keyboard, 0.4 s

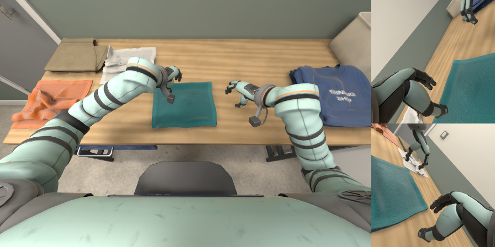R 177 388 273, -9 97 23, -48 -24 84, 47, tips 13 9 104, 18 69 105, 3 69 106. L -45 391 339, 3 98 19, -49 18 -85, 47, tips 12 -10 105, 18 -69 105, 3 -69 106. Base. Head 0 57. Camera 1316, 0 92 40, 100 0 0

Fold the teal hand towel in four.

R> a12 f5 s11 k1 q13 l1 L> d30 f3 w20 k3 e13 j3
